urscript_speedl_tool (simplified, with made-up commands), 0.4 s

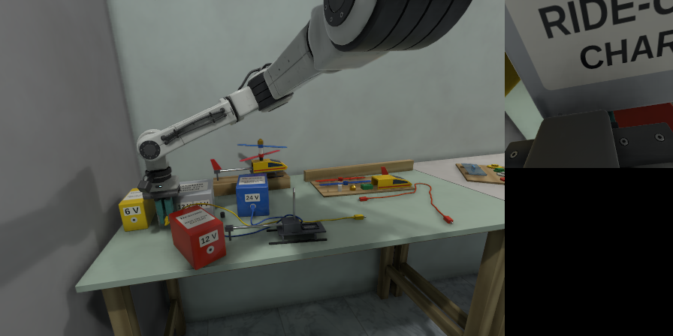R -275 322 641, 0 100 0, 99 0 14, 12. Base. Camera 369, -2 28 96, 100 6 0

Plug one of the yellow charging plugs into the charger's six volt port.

speedl(in_tool([-0.004, 0.000, 0.001, 0.00, 0.00, 0.00]), a=5)
rq_move(187)
set_base([0.000, 0.000, 0.000])
